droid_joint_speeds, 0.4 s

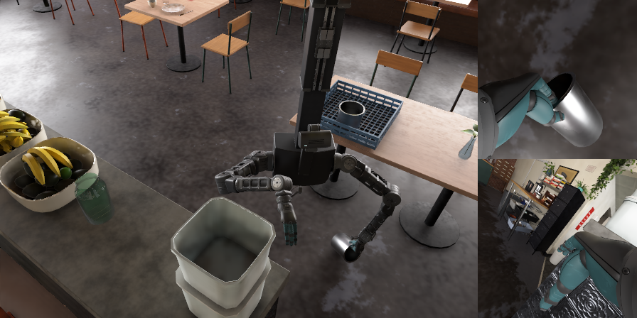R joints 108 37 -70 92 -119 78 -134, 639 -126 1020, 40 5 -92, 91 13 40, 96, tips 15 -12 123, 21 104 125, 4 106 125, -13 106 122. L joints 37 60 -123 81 67 -19 64, 102 407 173, -70 -28 -66, -61 -25 75, 0, tips 14 -36 125, 20 -50 125, 4 -52 124, -12 -57 121. Torso joints 8. Base. Camera 1569 -324 2334, -73 -2 -69, -3 100 0

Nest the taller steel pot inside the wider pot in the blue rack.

[0.00, 0.00, 0.00, 0.00, 0.00, 0.00, 0.00, 0.00, 0.000, 0.000, 0.000, 0.000, 0.000, 0.000, 0.000, 0.000, 0.000, 0.000, 0.000, 0.000, -0.12, 0.14, 0.32, 0.34, -1.19, -0.27, 0.49, 1.00, 0.000, 0.000, 0.000, 0.000, 0.000, 0.000, 0.000, 0.000, 0.000, 0.000, 0.000, 0.000, 0.000, 0.000, 0.000, 0.000]
